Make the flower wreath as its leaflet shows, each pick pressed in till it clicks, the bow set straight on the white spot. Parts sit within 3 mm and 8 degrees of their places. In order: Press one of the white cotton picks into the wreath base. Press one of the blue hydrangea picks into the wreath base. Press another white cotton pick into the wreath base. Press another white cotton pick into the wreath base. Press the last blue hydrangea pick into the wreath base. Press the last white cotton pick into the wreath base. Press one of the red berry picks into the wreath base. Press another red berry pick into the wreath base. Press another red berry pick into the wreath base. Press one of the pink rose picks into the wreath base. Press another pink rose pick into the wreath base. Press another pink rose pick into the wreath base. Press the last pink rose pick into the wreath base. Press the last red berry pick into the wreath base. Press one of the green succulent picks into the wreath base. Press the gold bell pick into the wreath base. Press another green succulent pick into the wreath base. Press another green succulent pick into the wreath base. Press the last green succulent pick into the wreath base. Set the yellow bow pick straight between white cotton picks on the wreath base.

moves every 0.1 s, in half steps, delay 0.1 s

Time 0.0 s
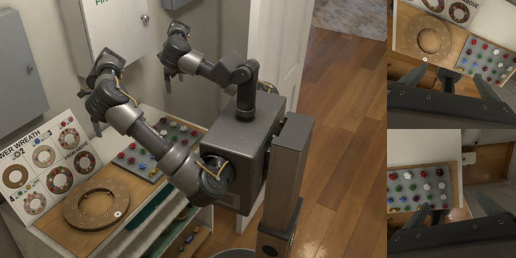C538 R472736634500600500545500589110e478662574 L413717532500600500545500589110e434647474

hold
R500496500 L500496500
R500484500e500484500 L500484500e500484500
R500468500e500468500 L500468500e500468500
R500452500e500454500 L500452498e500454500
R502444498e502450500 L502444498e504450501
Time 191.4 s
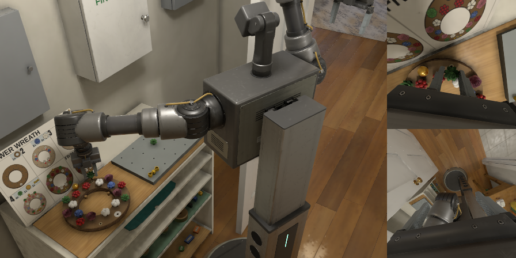C538 R631636563490599496561503420110e571585570 L383780530500600500595500533033e399678481

L502512500
L502512500
L500512500
L500510500
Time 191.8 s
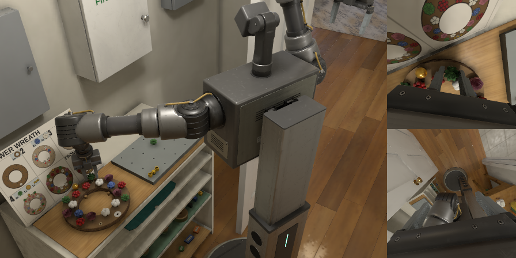C538 R631636563490599496561503420110e571585570 L384783530500600500595500533033e399679482

L500512500
L500512500
L500512500
L500512500
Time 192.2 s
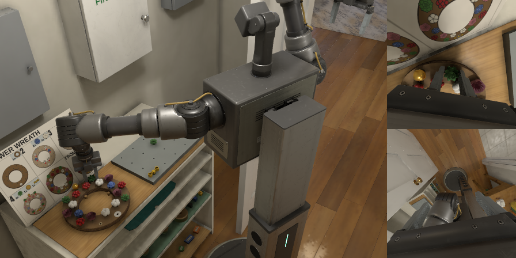C538 R631636563490599496561503420110e571585570 L384785530500600500595500533033e399681483

hold
hold
hold
L498500500
hold
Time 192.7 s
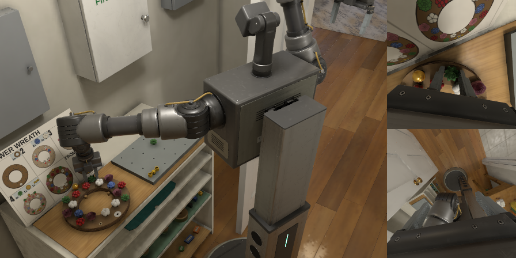C538 R631637563490599496561503420110e571585570 L383786530500600500594500533033e399681483

hold
hold
hold
L500502500500500500514
L500502500500500500510
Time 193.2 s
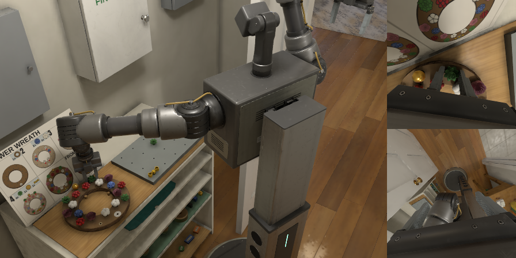C538 R631637563490599496561503420110e571585569 L383786530500600500594500533033e399681483

hold
hold
L502498500
hold
L502490500
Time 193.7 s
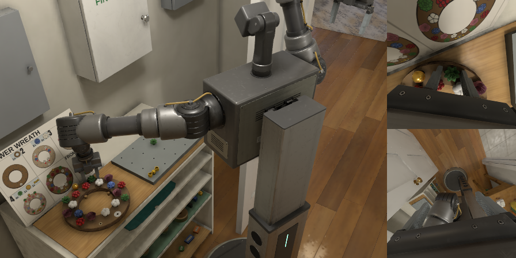C538 R631636563490599496561503420110e571585569 L383786530500600500594500533043e399681483

L502474500
L509456508
L521440519
L543442540
